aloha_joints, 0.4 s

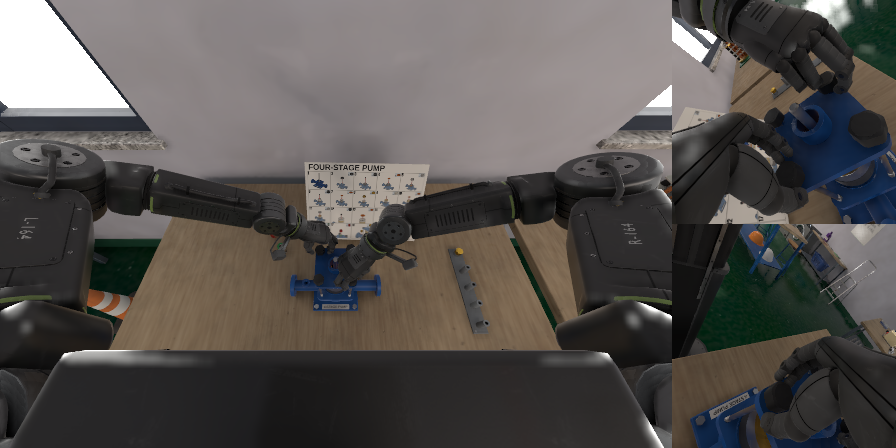R joints 83 37 -120 116 101 -36 -56, 314 -45 1025, 1 0 -100, -50 86 0, 34, tips 12 16 104, 20 62 105, 6 63 105, -8 33 54, -18 33 48. L joints 87 37 -124 113 73 -22 0, 398 42 1026, -1 0 -100, -16 99 1, 34, tips 13 -16 105, 20 -63 105, 6 -63 106, -8 -34 55, -18 -32 49. Torso joints 932. Base. Head 0 57. Camera 124 -2 1589, 54 0 -84, 0 -100 0
[1.526, 0.648, -2.167, 1.964, 1.275, -0.375, 0.003, 0.42, 0.013, -0.016, 0.105, 0.020, -0.063, 0.105, 0.006, -0.063, 0.106, -0.008, -0.034, 0.055, -0.018, -0.032, 0.049, 1.445, 0.640, -2.089, 2.032, 1.771, -0.625, -0.986, 0.42, 0.012, 0.016, 0.104, 0.020, 0.062, 0.105, 0.006, 0.063, 0.105, -0.008, 0.033, 0.054, -0.018, 0.033, 0.048, 0.932, 0.000, 0.000, 0.000, 0.000, 0.999]

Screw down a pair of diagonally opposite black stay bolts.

[1.066, 0.730, -1.716, 2.154, 0.417, -1.026, 1.073, 0.30, 0.013, -0.021, 0.105, 0.020, -0.058, 0.105, 0.006, -0.057, 0.106, -0.008, -0.034, 0.055, -0.018, -0.033, 0.050, 1.397, 0.437, -1.988, 1.811, 1.986, -1.119, -1.701, 0.32, 0.012, 0.020, 0.104, 0.020, 0.058, 0.105, 0.006, 0.058, 0.105, -0.009, 0.033, 0.055, -0.018, 0.033, 0.050, 0.934, 0.000, 0.000, 0.000, -0.001, 0.999]
